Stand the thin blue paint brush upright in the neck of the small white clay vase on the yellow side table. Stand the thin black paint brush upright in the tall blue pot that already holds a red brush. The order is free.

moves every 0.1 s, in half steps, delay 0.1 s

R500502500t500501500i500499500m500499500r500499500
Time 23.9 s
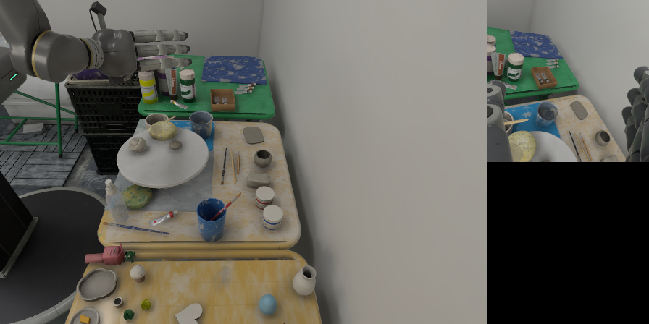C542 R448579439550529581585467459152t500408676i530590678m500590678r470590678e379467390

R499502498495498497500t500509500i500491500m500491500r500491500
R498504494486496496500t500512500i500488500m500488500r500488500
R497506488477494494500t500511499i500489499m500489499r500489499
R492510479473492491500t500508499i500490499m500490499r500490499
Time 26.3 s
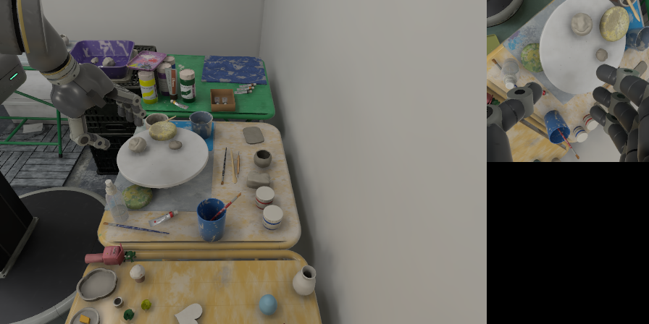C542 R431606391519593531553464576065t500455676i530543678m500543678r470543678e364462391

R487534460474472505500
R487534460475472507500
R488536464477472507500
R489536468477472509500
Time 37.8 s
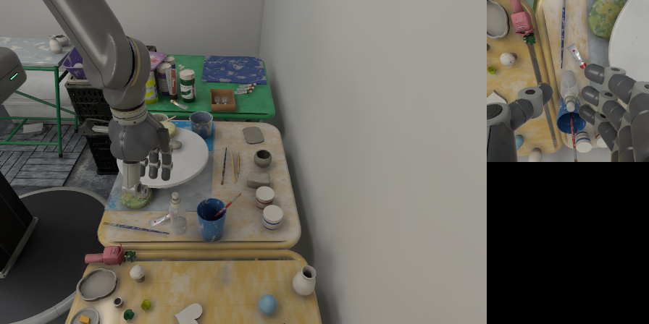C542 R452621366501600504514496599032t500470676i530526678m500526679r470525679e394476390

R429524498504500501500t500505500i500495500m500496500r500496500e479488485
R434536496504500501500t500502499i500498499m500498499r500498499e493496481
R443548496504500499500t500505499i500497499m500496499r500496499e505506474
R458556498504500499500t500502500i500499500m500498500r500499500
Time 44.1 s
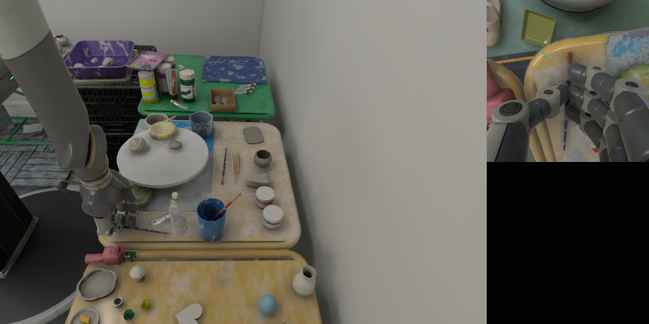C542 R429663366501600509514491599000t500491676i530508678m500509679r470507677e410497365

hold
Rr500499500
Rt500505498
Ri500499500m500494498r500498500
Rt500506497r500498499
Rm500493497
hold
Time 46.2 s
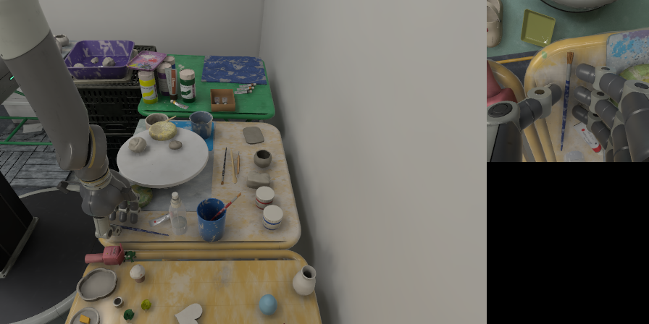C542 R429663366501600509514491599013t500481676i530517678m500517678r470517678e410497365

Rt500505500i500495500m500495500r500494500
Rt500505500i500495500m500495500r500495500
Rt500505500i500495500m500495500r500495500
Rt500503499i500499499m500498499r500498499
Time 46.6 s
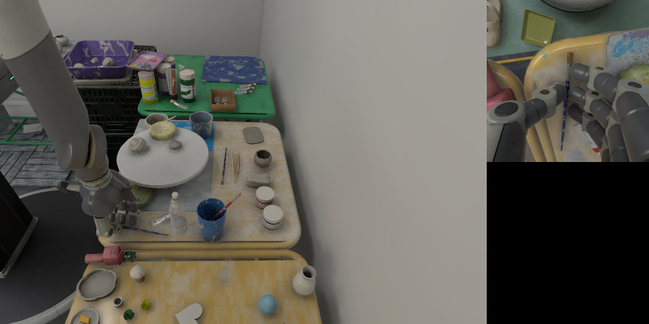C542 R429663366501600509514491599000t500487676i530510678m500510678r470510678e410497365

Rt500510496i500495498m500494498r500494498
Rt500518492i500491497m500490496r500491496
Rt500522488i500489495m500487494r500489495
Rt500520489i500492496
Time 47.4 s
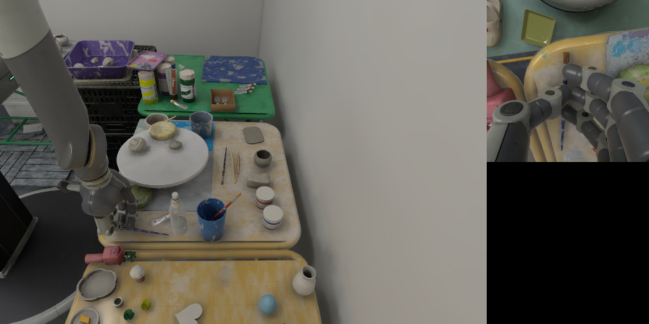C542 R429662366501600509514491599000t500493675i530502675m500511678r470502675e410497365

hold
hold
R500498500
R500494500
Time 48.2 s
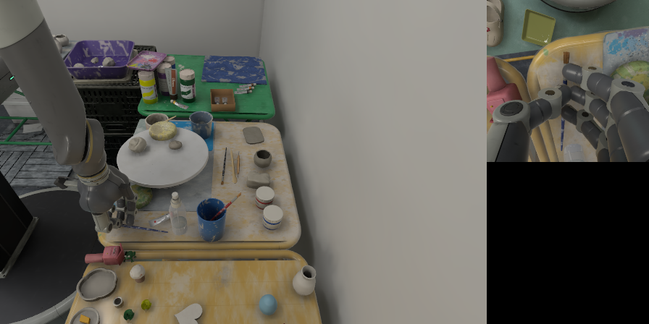C542 R429658366501600509514491599000t500493675i530502675m500511678r470502675e408494367

R499460498
R499482498500500500500
hold
hold
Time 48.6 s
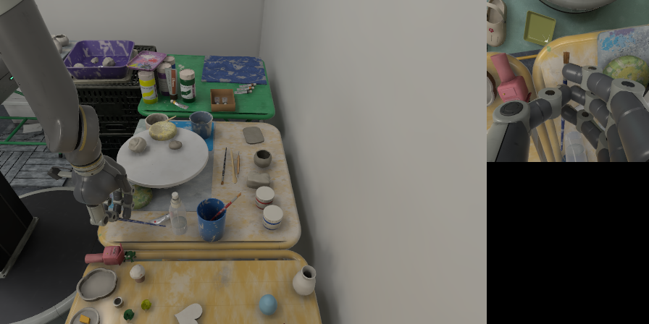C542 R429651365501600509514491599000t500493675i530502675m500511678r470502675e403488371

hold
R504478499503510497500
R510454497504518493500
R517442493507524490500
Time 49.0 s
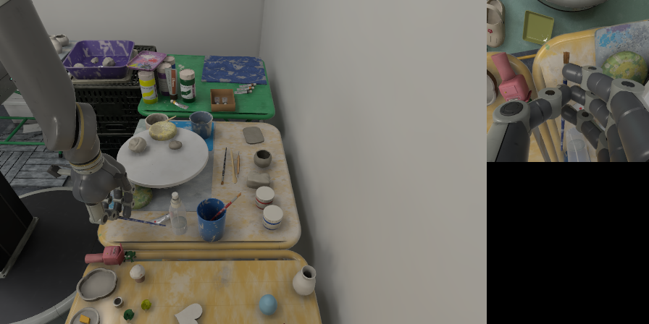C542 R430648365503599510519490598000t500493675i530502675m500511678r470502675e401486370

R526444490509530489500
R537448485512532490500e458470498
R544452485514532490500
R549456482514534490500
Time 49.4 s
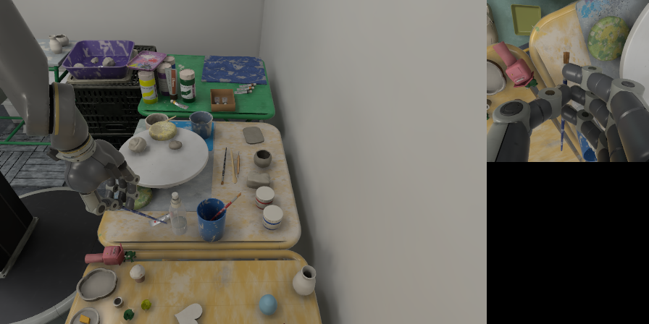C542 R436635363514598515539481590000t500493675i530502675m500511678r470502675e391478369

R551462481514534490500
R555466482516532489500
R557470480518532489500
R559472479518530489500
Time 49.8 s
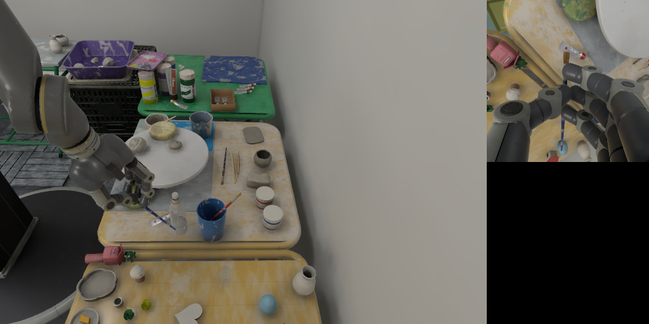C542 R448626359526595520559468574000t500493675i530502675m500511678r470502675e386476367

R559474479518530491500
R559476479518532491500
R561478480520530490500
R560480479521530492500
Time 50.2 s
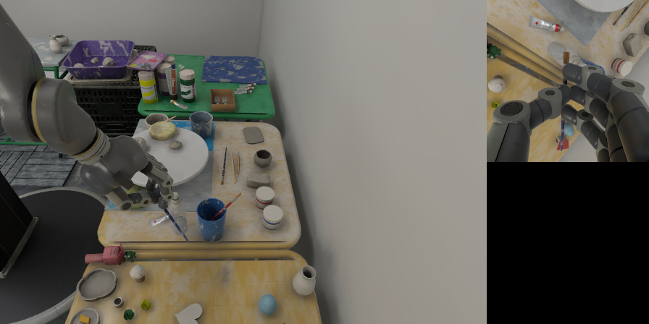C542 R462620354537589526571455553000t500493675i530502675m500511678r470502675e385477363

R562482478521530492500e514516484
R562484478523528491500
R562484478523528491500
R562486478525528493500
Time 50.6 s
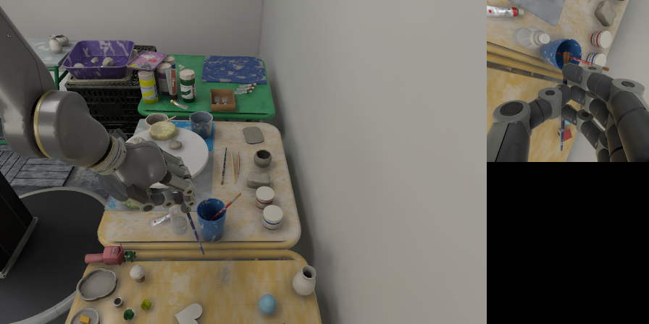C542 R476616350548582531578444528000t500493675i530502675m500511678r470502675e388481359

R563488480525526493500
R564488477525526493500
R562490478527526494500
R563490480527526494500
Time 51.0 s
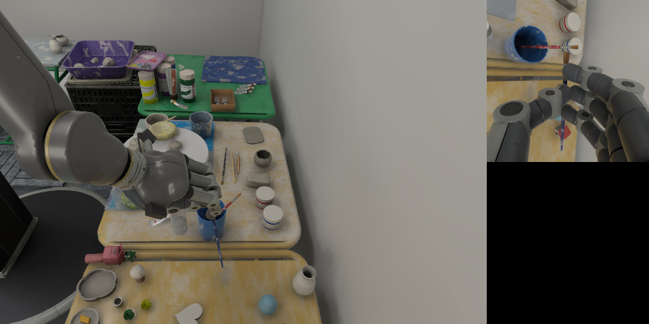C542 R490612345558574535579438500000t500493675i530502675m500511678r470502675e392487354

R565492479527524494500
R562492478527524494500
R562494478527524494500
R563496480529522494500
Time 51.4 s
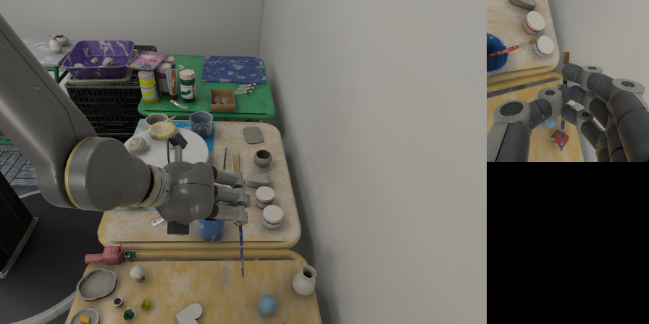C542 R504610341567564538574439473000t500493675i530502675m500511678r470502675e397494349

R561498480532520495500
R560498479532520495500
R560498479530520496500
R557500480532520497500
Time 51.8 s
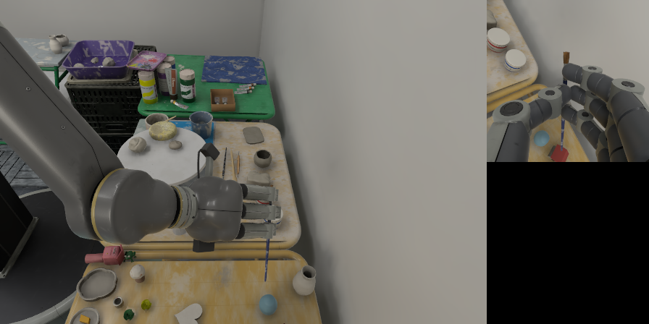C542 R518608336574552541567447448000t500493675i530502675m500511678r470502675e402505344

R557502482532518497500
R557504482532516497500
R555504482534516496500
R551506481534516496500
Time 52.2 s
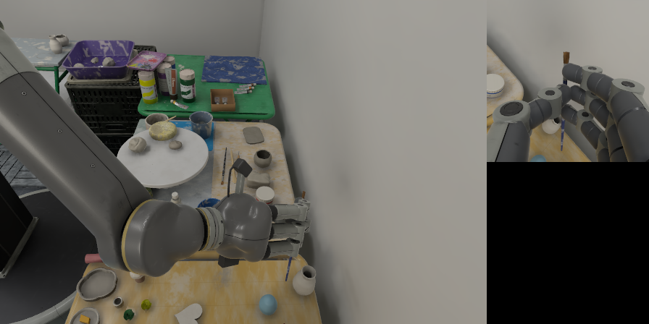C542 R531608332580541544558462428000t500493675i530502675m500511678r470502675e407517340

R548508484534514496500
R544510485534512496500
R540512487534512496500
R530514489530510498500
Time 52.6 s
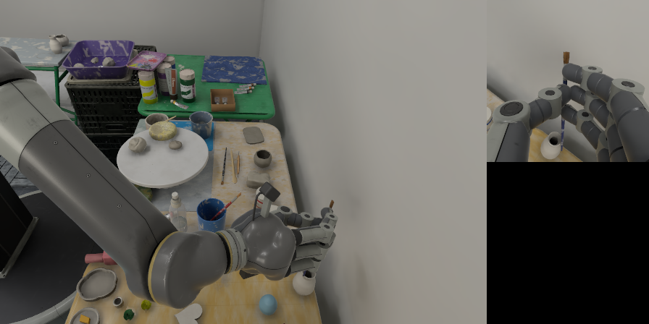C542 R542609328585528545550482416000t500493675i530502675m500511678r470502675e412532338

R521514492524508497500
R511512495520506496500
R504512499516506498500
R500508500508504500500
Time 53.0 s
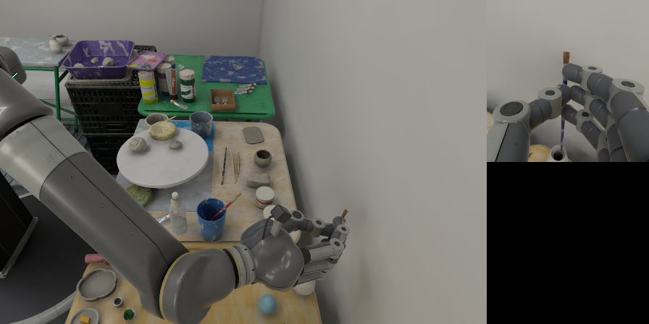C542 R546611327588519545546497411000t500493675i530502675m500511678r470502675e413543336

R500504500
hold
hold
R503508503
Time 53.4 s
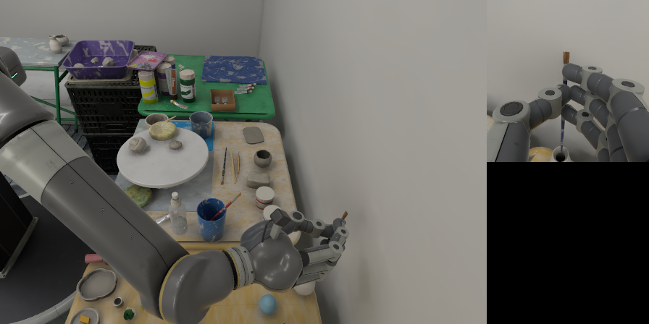C542 R546612327588518544545499411000t500493675i530502675m500511678r470502675e413544336

R504512507
R504520507
R501524502
R498528499
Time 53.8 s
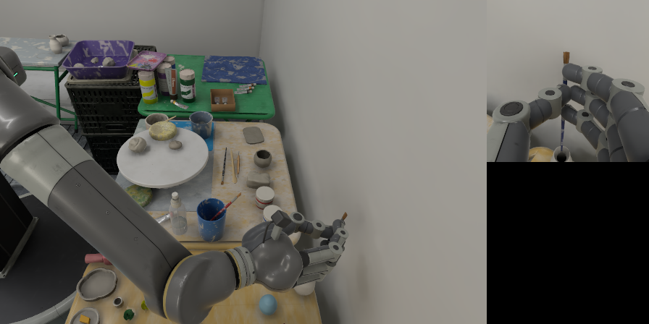C542 R546615328588518544545499411000t500493675i530502675m500511678r470502675e414546336

R496530499
R494534500
R493538498
R495538495
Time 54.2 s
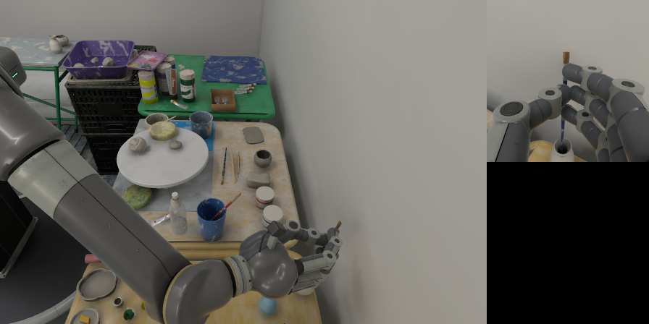C542 R545621327588518544545499411000t500493675i530502675m500511678r470502675e414551336

R495536495
R495532497
R496528499
R496526499
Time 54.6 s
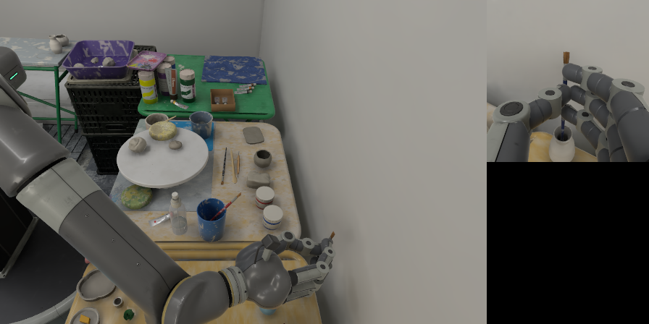C542 R544628327588518544545499411000t500493675i530502675m500511678r470502675e414558336

R498522499
R498520499
R498518499
R498514499
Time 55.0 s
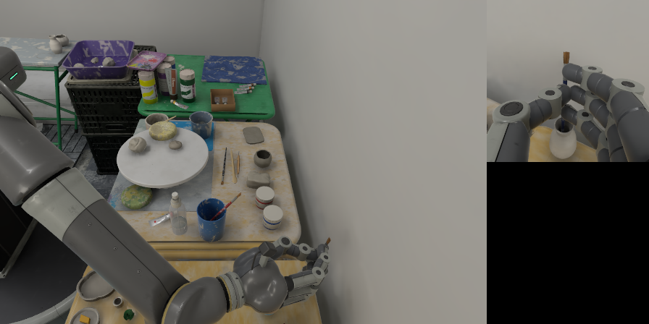C542 R544633326588518544545499411000t500493675i530502675m500511678r470502675e414562336

R498514499
hold
R500504500
hold
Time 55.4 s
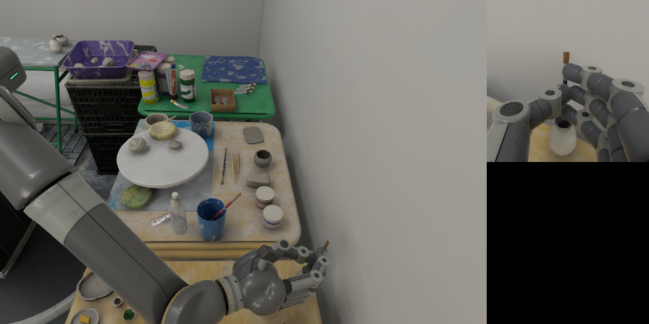C542 R543635326588517544545499411000t500493675i530502675m500511678r470502675e414565336

hold
Rt500513492i500499499m500490496r500498499
Rt500493499i500516502m500507499r500516502
Rt500470502i500534503m500522500r500534503
Rt500463502i500539502m500530500r500539502
Rt500468502r500528501
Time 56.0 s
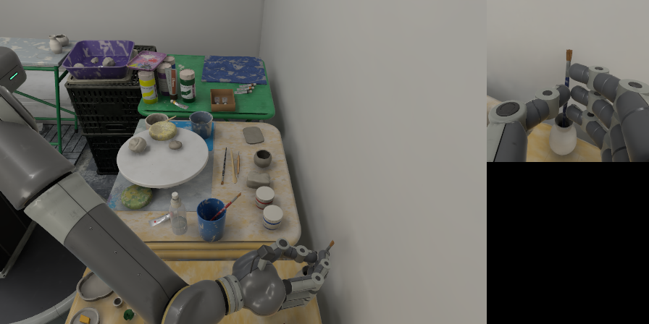C542 R543635326588518544545499411008t500486674i530516677m500518678r470515677e414565336

Rt500482500m500515500
Ri500505500
hold
hold
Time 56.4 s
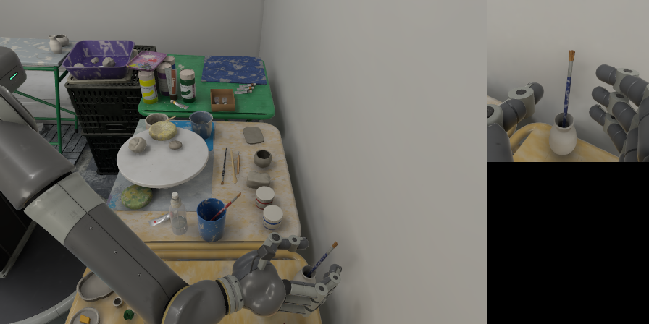C542 R543635326588518544545499411063t500456676i530543678m500542678r470543678e414565336

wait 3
R496498499498498499500
R489492497492498500500
R481486493487498499500
R476482495482496501500
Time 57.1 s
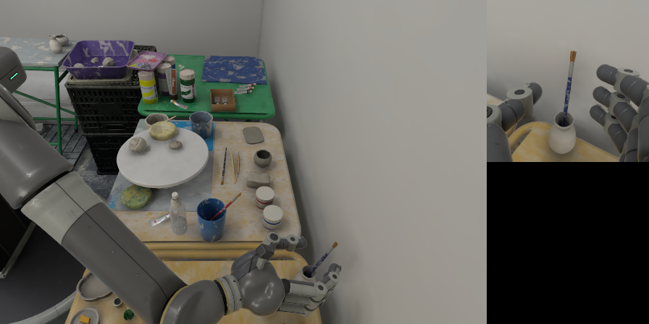C542 R542634326588519544545497411065t500455676i530543678m500543678r470543678e413562335

R470482498476494503500e495426495
R465476500471492502500
R457478504468490503500
R456478506465490502500
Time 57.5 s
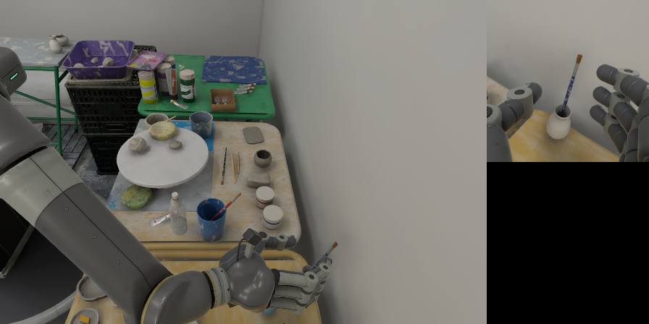C542 R536629325586527543549481415065t500455676i530543678m500543678r470543678e411547333

R457480510463488502500
R458482514464486504500
R459482516466484506500
R459484518466484506500
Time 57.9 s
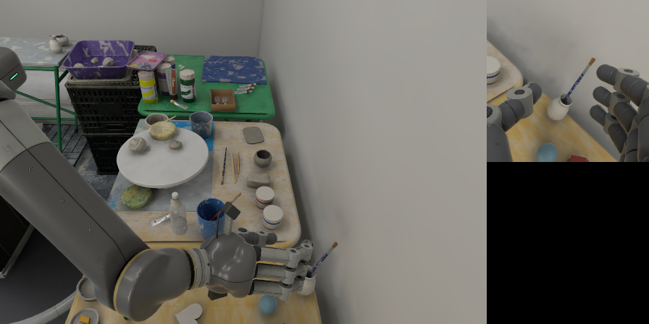C542 R526625327582539541555460427066t500455676i530543678m500543678r470543678e408529334

R460486520466484504500
R460486522466482504500
R460488522466482506500
R463490523468480505500
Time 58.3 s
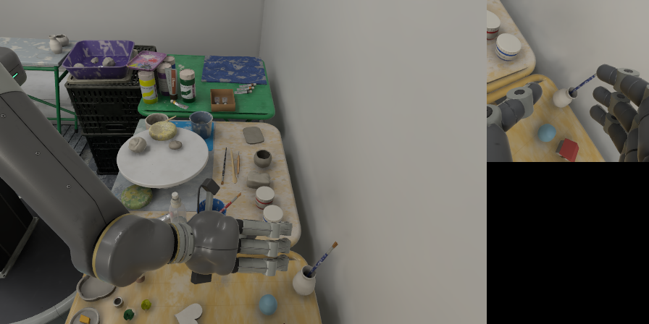C542 R517621331577552538564445447066t500455676i530543678m500543678r470543678e404515338

R463490523469480507500
R462490521469480507500
R463490523469478507500
R463492523471476506500
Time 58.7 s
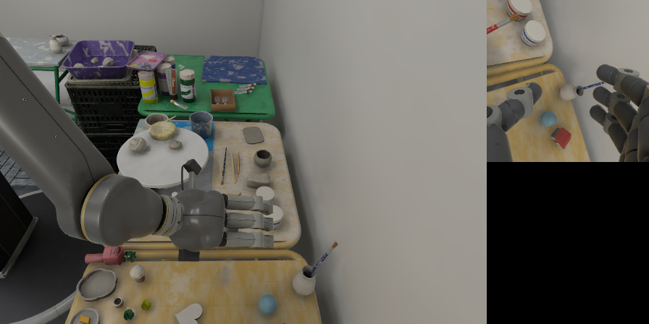C542 R508619336569564534572437471066t500455676i530543678m500543678r470543678e401503345

R463494525471476506500
R463494525471476508500
R465494524473476508500
R466496526473474508500
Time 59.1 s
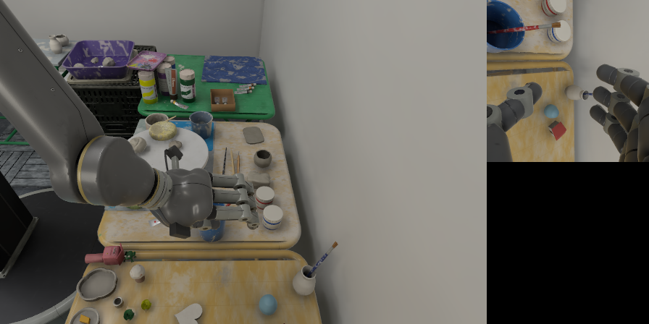C542 R499617341560574530578437499066t500455676i530543678m500543678r470543678e399494352

R466498526474474510500
R466496526476474509500
R465498524476472509500
R465500524476472509500
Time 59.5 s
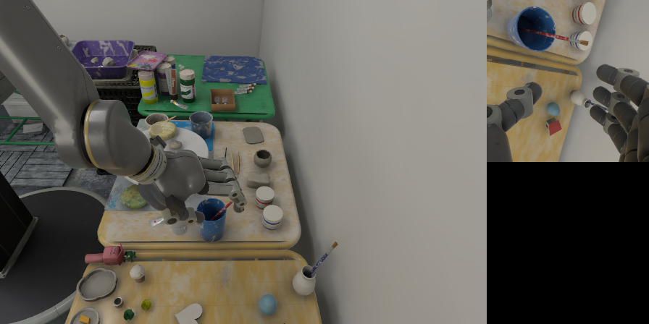C542 R491616346551582525578444527066t500455676i530543678m500543678r470543678e397487360

R468500528478472510500
R470500527478472510500
R470502525478470510500
R470502525481470512500
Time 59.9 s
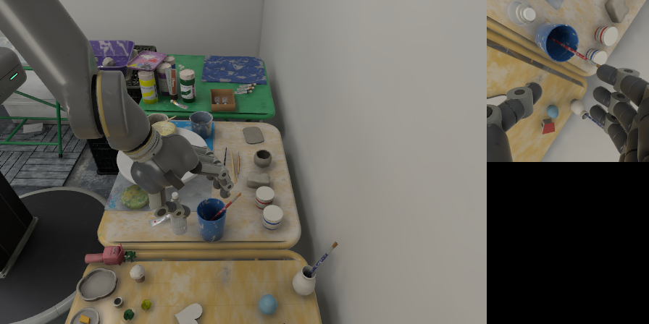C542 R484616352540589520573456553066t500455676i530543678m500543678r470543678e396482368

R470504525481470514500
R470506525481470514500
R472506525483470513500
R474508524485468513500e508494541
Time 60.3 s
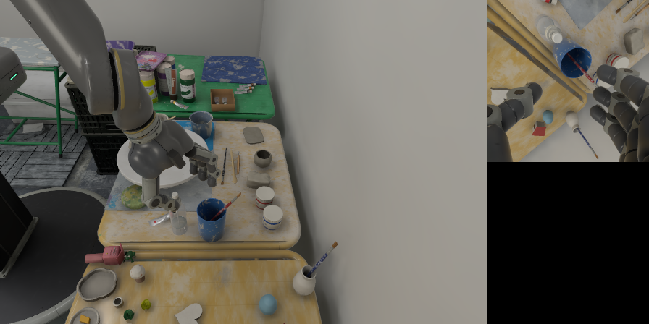C542 R477616357528595514561471574066t500455676i530543678m500543678r470543678e396480376

R476510524485468513500e509498539
R476512524485468515500
R477512521485468515500
R480516518488468516500
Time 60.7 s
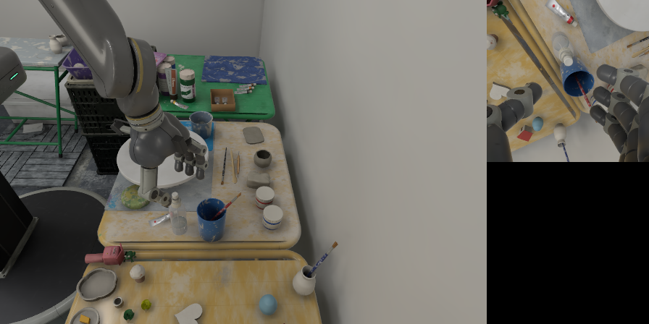C542 R471618362516598508542485589066t500455676i530543678m500543678r470543678e397479384

R484518517490472515500
R489520512491476513500
R494518508493478510500
R497516505494484508500
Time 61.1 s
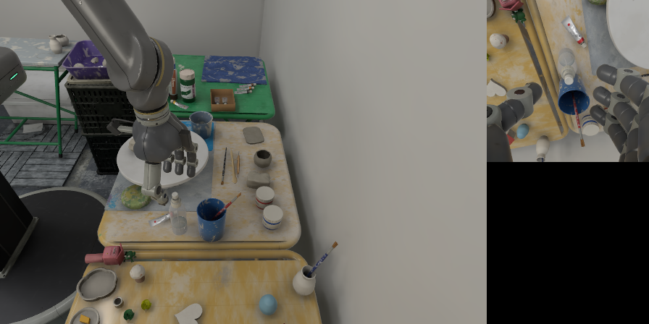C542 R467621365505600503523496597066t500455676i530543678m500543678r470543678e400481389

R499514502497490505500
hold
hold
R500500500500500500500
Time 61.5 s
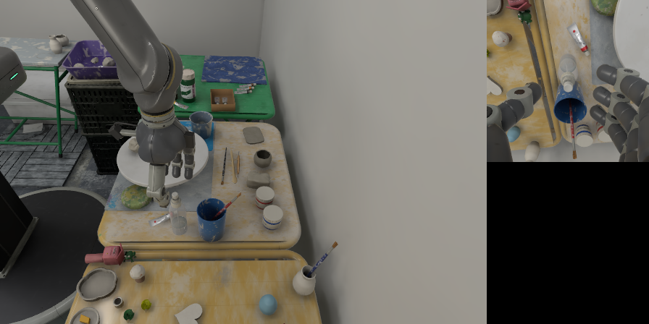C542 R466624366501600500514500599066t500455676i530543678m500543678r470543678e403483390

hold
R500510500
R500526500
R500544500
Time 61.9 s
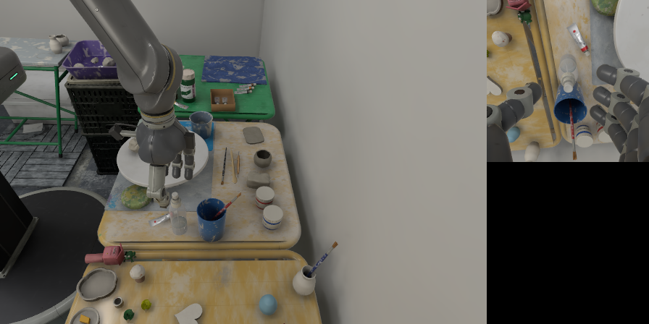C542 R466625366501600500514500599066t500455676i530543678m500543678r470543678e403483390

R500554500
R501558502
R501560502500500500500
R500558500
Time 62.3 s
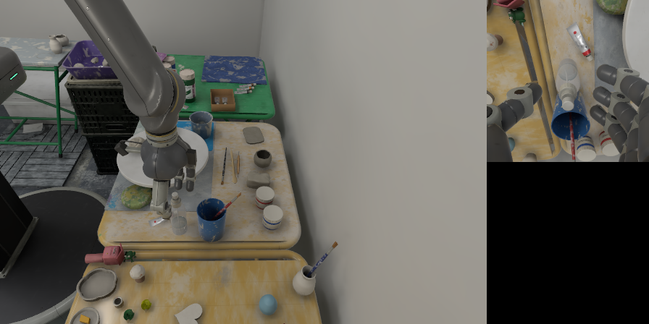C542 R466636366500600500514500599066t500455676i530543678m500543678r470543678e409489388

R498550499
R498540501500500500500
R501534502
R501528502
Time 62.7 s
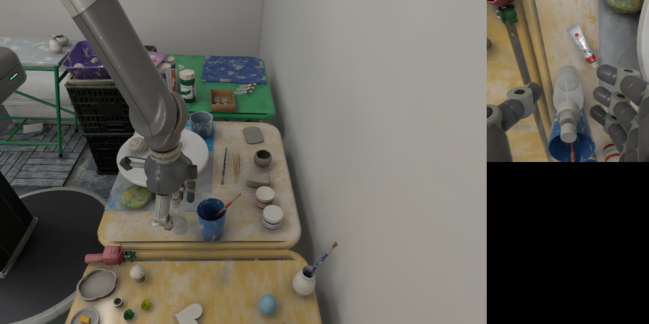C542 R466647366499600500514500599066t500455676i530543678m500543678r470543678e414495386

R500522500
R499516498e508510506
R500510500e505504509
Re501500504
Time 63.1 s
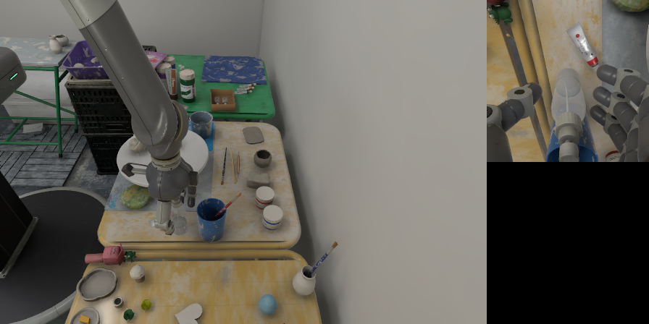C542 R466651366500600500514500599066t500455676i530543678m500543678r470543678e417499386

hold
hold
Rt500509500i500492500m500491500r500491500
Rt500512500i500488500m500488500r500488500
Rt500512500i500488500m500487500r500488500
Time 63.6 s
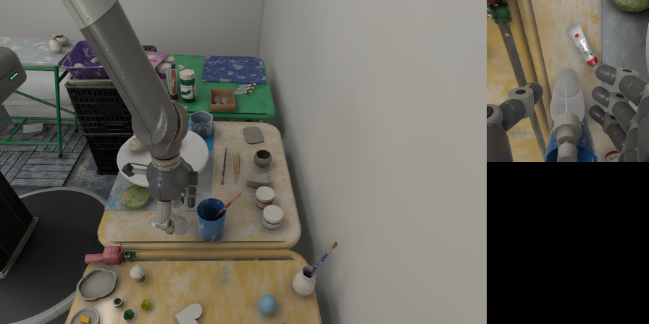C542 R466651366500600500514500599058t500458676i530540678m500539679r470539678e417499387

Rt500513500i500488500m500487500r500487500
Rt500502500i500499500m500498500r500499500
Rt500506498i500497499m500497499r500497499
Rt500507497i500497499m500496498r500497498
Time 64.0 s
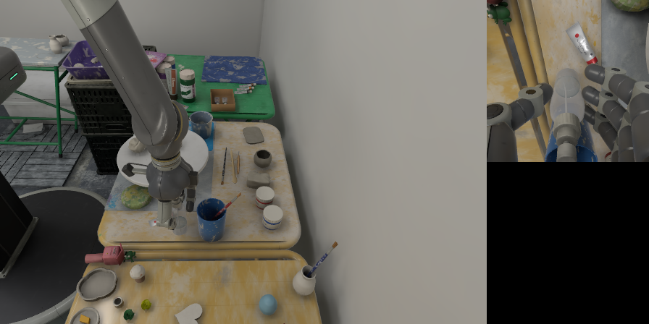C542 R466651366500600500514500599037t500469676i530530678m500529679r470529678e417499387

Rt500507498r500496499
Rt500504499i500498500m500496499
Rt500502500
Rt500502500m500495499
